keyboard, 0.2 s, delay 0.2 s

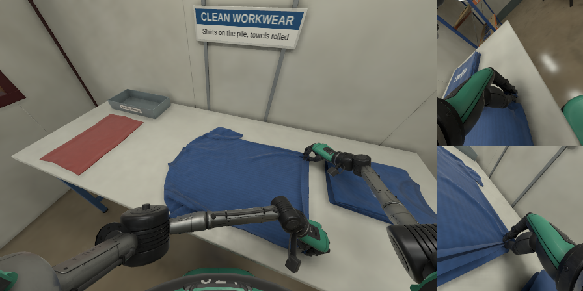R 430 579 497, -17 91 38, -38 -41 83, 0, tips 11 36 125, 23 44 123, 7 51 127, -10 43 56, -22 42 51. L 279 586 114, 7 100 -1, -97 7 25, 0, tips 14 -41 124, 24 -49 125, 7 -49 127, -10 -43 56, -22 -42 51. Base. Head 0 43. Camera 1409, 0 71 71, 100 0 0

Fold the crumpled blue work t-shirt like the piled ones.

R> z30 thumb 0 -22 3 index 1 16 1 middle 1 16 1 ring 0 -2 5 little -1 0 1 L> z31 thumb -1 23 4 index 0 -14 1 middle 0 -16 1 ring 0 1 4 little 1 2 5
